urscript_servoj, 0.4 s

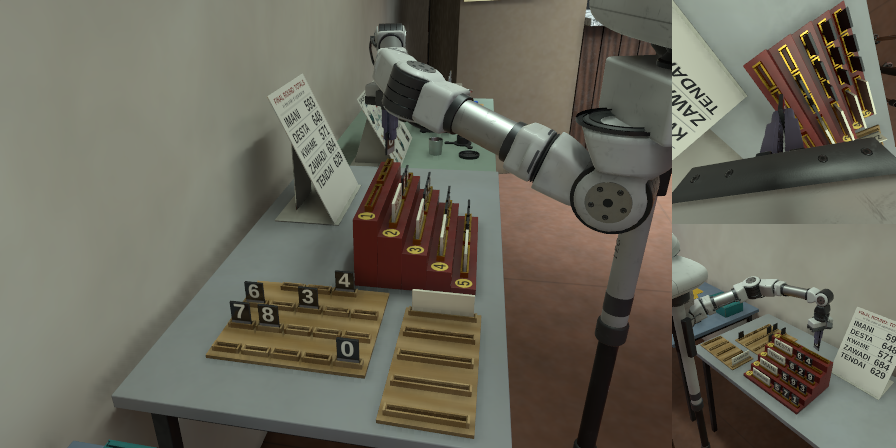R joints 32 108 94 61 72 95 28, 525 -569 265, 0 1 -100, -86 52 0, 5. Torso joints 637. Base. Camera 627 780 664, 3 -90 -43, -100 -1 -4
servoj([0.5568, 1.8851, 1.6431, 1.0728, 1.2626, 1.6637, 0.4820])
rq_move(243)
set_torso([0.637])
set_base([0.000, 0.000, 0.0000])

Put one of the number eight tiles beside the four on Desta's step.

servoj([0.6852, 1.8420, 1.6962, 1.0164, 1.2769, 1.6068, 0.1404])
rq_move(255)
